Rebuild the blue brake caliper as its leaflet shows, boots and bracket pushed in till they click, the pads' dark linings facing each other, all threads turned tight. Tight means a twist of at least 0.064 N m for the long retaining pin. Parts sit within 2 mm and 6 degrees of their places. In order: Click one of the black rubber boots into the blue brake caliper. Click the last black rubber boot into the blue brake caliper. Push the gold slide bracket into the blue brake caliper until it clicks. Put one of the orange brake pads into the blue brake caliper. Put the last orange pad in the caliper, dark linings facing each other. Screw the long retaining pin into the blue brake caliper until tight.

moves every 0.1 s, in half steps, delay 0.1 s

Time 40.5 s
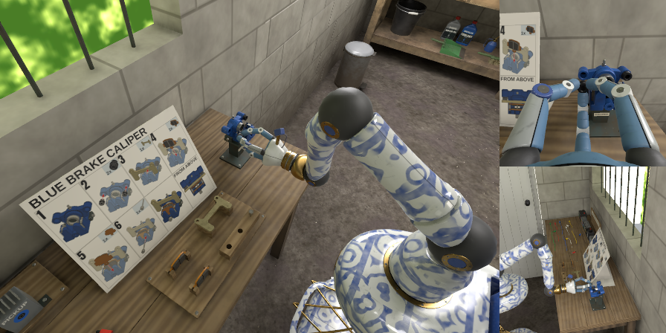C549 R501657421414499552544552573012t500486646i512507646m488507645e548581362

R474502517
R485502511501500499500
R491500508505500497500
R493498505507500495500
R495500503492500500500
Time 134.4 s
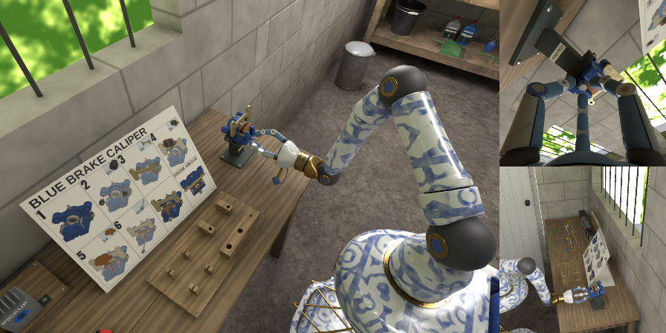C549 R513666427413499550484406471025t500479647i518510646m482510647e587587395

R500500500596502444500
R499500501596502444500
R497500500596502444500
R499498499596502444500
R500500500596502444500
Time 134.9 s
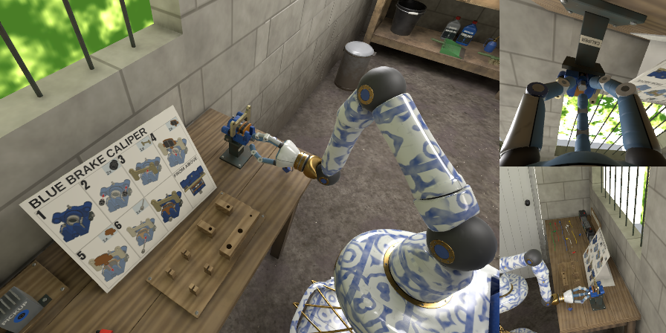C549 R513666427413500550451481415025t500479647i518510646m482510647e572585387

R500500500597500442500e449506467
R500500500596500444500
R497500500596502444500
R494502500596502444500
R496500502596502444500
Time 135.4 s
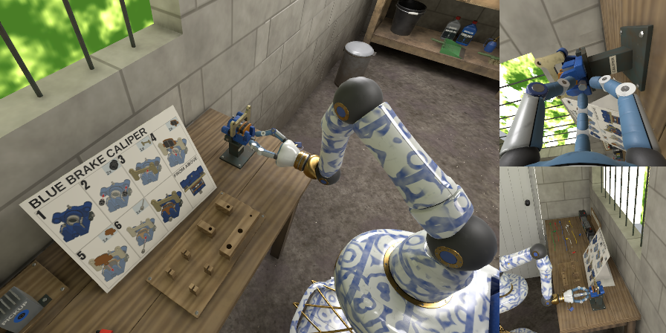C549 R513666427414501550468575443025t500479647i518510646m482510647e558586378

R497500503591502447500e452522460
R496500502559500467500
hold
hold
hold
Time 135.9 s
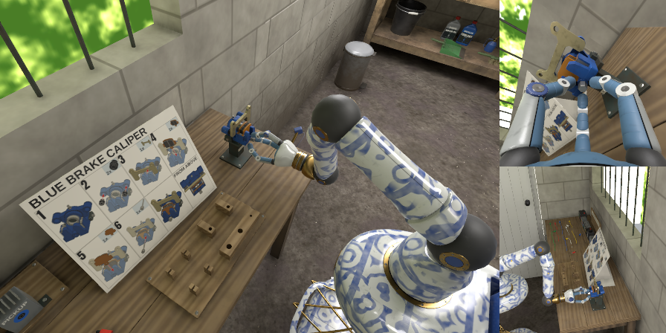C549 R512666428414501551501600500025t500479647i518510646m482510647e548590370

Rt500503500i498499500m503498500
Rt500505500i496497500m505497500
Rt500505500
Rt500505500i496497500m505497500
Rt500505500i496498500m505497500
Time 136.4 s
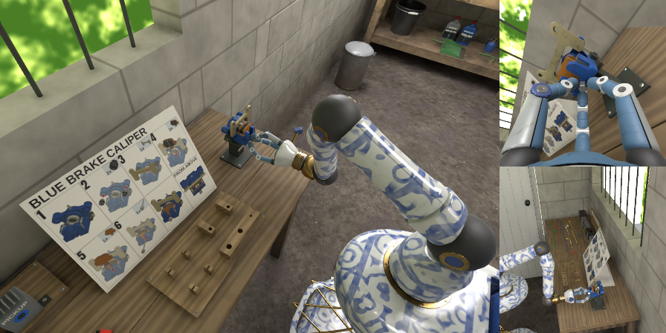C549 R512666428414500551500600499016t500484647i514508647m486508647e548590370

Rt500505500i495498500m505497500
Rt500500499i495498500m505497500
Rt500504498i496498498m505498498
Rt500510495i489494493m511494492
Rt500516492i483490488m518490487
R500500500495500503500t500516491i481489487m519489486
